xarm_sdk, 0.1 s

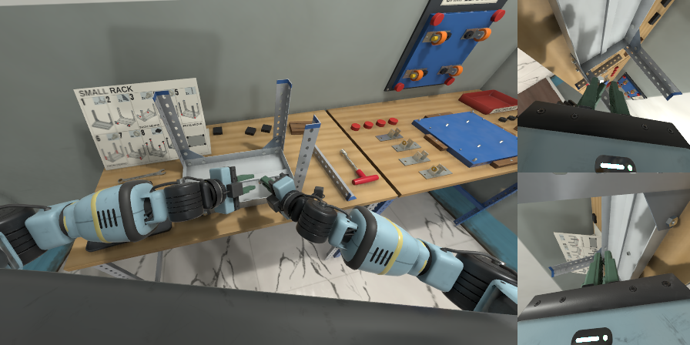R 501 13 125, 76 55 -36, -22 -31 -93, 6. L 484 60 139, 67 -56 -49, 66 16 73, 22. Base. Head 5 49. Camera 142 6 575, 66 5 -75, 8 -100 0
right.set_servo_cartesian([500.7, 13.3, 125.2, -111.1, -6.6, -51.6])
right.set_gripper_position(47)
left.set_servo_cartesian([483.9, 60.1, 139.1, 123.7, 28.4, 67.7])
left.set_gripper_position(169)
base.move(0.0, 0.0, 0.0)
head.move(4.6, 48.7)

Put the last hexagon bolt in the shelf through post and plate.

right.set_servo_cartesian([500.9, 13.3, 124.9, -111.1, -6.6, -51.6])
right.set_gripper_position(4)
left.set_servo_cartesian([491.5, 53.7, 129.1, 123.7, 28.4, 67.2])
base.move(0.1, -0.1, 0.0)
head.move(4.7, 48.7)
